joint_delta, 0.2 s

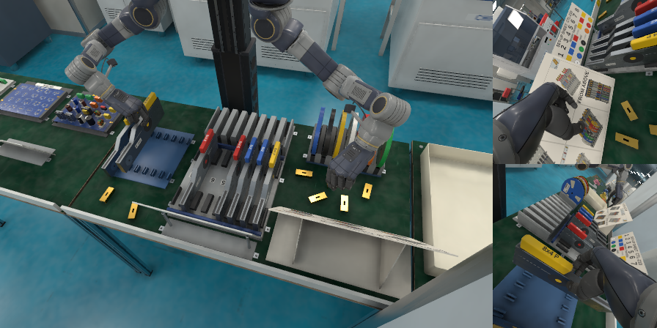R joints 79 61 -85 112 96 -86 -58, 343 -205 991, 0 0 -100, 1 100 0, 13, tips 15 33 124, 24 60 125, 6 60 125, -10 43 56, -22 41 51. L joints 82 56 -50 77 76 -91 -69, 440 502 1003, 12 12 -99, -71 70 0, 17, tips 15 -24 124, 15 -69 125, 6 -43 74, -10 -40 66, -22 -39 60. Torso joints 641. Base. Camera 927 424 1716, -55 -23 -80, -29 95 -7

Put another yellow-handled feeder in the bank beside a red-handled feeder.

R404511523523482534605488t503524491i497489496m500489495r500501500l500500500 L501498500500500500499501t500500500i500500500m500500499r500500500l500500499 T501 B500500500
